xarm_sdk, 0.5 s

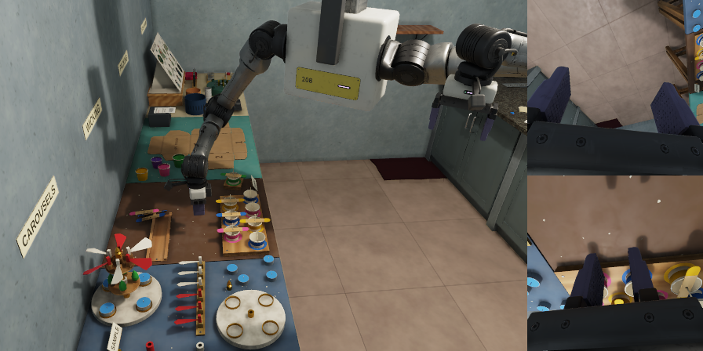R 329 -343 108, 1 2 -100, -79 -61 -2, 31. L 369 402 627, 0 0 -100, 0 -100 0, 94. Base. Camera 1298 408 1000, -76 -39 -53, -47 88 3
right.set_servo_cartesian([329.4, -342.5, 108.0, -179.0, 0.5, -52.3])
right.set_gripper_position(278)
left.set_servo_cartesian([368.5, 401.9, 626.7, 179.9, 0.0, 0.0])
left.set_gripper_position(850)
base.move(0.0, 0.0, 0.0)

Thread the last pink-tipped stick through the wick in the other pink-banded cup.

right.set_servo_cartesian([347.5, -471.2, 107.7, -179.4, 0.1, -50.1])
base.move(-0.2, -0.1, 0.0)
